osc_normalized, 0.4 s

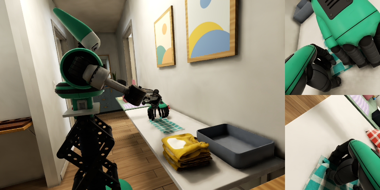R 463 114 15, 2 -2 -100, -6 100 -2, 17, tips 15 34 123, 20 65 125, 4 65 125, -12 62 122, -28 64 109. L 565 132 16, 1 -2 -100, -10 99 -2, 32, tips 15 -24 125, 21 -71 126, 4 -70 125, -12 -71 121, -27 -73 109. Base. Camera 102 -948 408, 27 95 -16, 95 -29 -9

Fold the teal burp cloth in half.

[0.000, 0.000, 0.000, 0.000, 0.000, 0.000, 0.59, -0.002, -0.014, 0.005, 0.000, 0.000, 0.000, 0.000, -0.008, 0.000, 0.000, -0.015, 0.000, -0.001, -0.016, 0.000, -0.013, -0.004, 0.052, 0.000, 0.000, 0.000, 0.30, 0.000, 0.000, 0.000, 0.000, 0.000, 0.000, 0.000, 0.000, 0.000, 0.000, 0.000, 0.000, 0.000, 0.000, 0.000, 0.000, 0.000, 0.000]
